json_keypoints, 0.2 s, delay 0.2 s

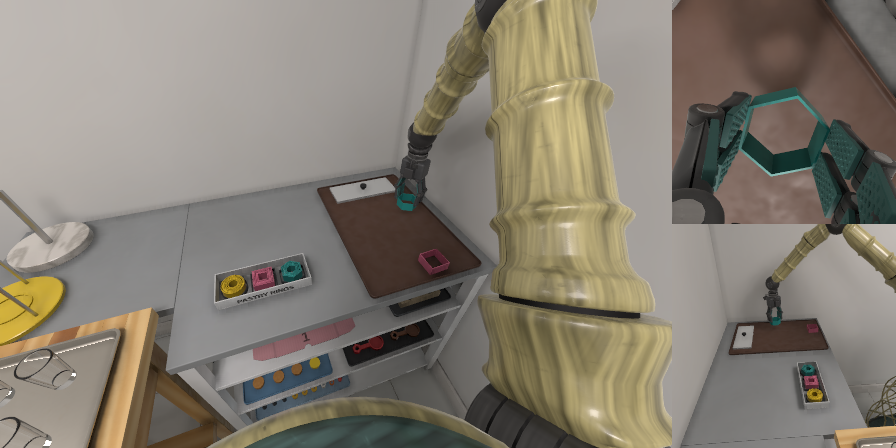R 737 -597 932, -1 1 -100, -90 -43 1, 64. Base. Head -24 41. Camera 127 -36 1479, 69 -31 -66, -41 -91 0
{"arm": {"points": [738.5, -597.6, 1051.9, 774.8, -578.6, 931.6, 699.4, -614.9, 932.2]}, "base": [0.0, 0.0, 0.000], "head": [-0.418, 0.715]}

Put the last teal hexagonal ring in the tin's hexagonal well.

{"arm": {"points": [717.2, -498.6, 1061.3, 747.1, -473.1, 941.2, 684.3, -521.7, 941.5]}, "base": [0.2, 0.0, 0.000]}
